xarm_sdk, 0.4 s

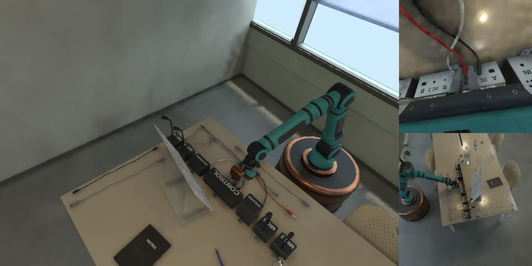R 933 -28 790, 49 7 -87, -15 99 0, 12. Base. Camera 1573 468 1929, -42 -57 -71, -84 53 7
arm.set_servo_cartesian([933.2, -28.2, 789.9, -179.8, 29.6, -171.5])
arm.set_gripper_position(93)
base.move(0.0, 0.0, 0.0)

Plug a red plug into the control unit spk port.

arm.set_servo_cartesian([949.1, -26.3, 789.5, -179.7, 30.2, -171.5])
arm.set_gripper_position(3)
base.move(0.1, 0.0, 0.0)
